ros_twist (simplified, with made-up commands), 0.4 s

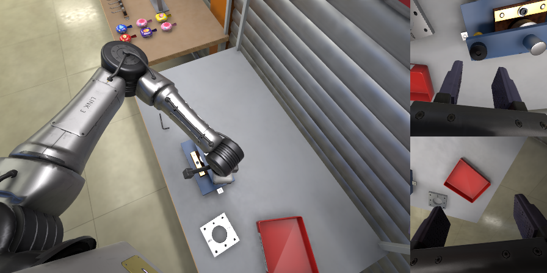R 411 -358 426, 0 0 -100, 0 -100 0, 94. L 352 67 190, 0 0 -100, 81 59 0, 45. Base. Head 33 66. Camera 210 32 799, 34 22 -91, 54 -84 0

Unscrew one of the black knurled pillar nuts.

right_twist: {linear: {x: 0.000, y: 0.000, z: 0.000}, angular: {x: 0.00, y: 0.00, z: 0.00}}
right_gripper: {position: 0.094}
left_twist: {linear: {x: -0.001, y: 0.000, z: -0.017}, angular: {x: 0.00, y: 0.00, z: -0.02}}
left_gripper: {position: 0.045}
cmd_vel: {linear: {x: 0.000, y: 0.000}, angular: {z: 0.000}}
head: {pan: 0.00, tilt: 0.00}
